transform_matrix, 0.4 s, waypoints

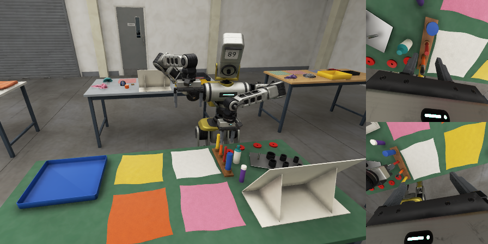R 389 -299 379, 0 0 -100, 0 -100 0, 110. L 413 -88 175, 0 0 -100, 2 -100 0, 45. Base. Camera 1303 -429 738, -89 10 -44, 11 99 1
right matrix: 1.000 0.000 0.000 0.389 0.000 -1.000 0.000 -0.299 0.000 0.000 -1.000 0.379; gripper: 0.110
left matrix: 1.000 0.018 0.001 0.413 0.018 -1.000 0.002 -0.088 0.001 -0.002 -1.000 0.175; gripper: 0.045
base: 0.000 0.000 0.000

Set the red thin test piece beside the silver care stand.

left matrix: 1.000 0.025 -0.006 0.413 0.025 -1.000 -0.003 -0.087 -0.006 0.002 -1.000 0.095
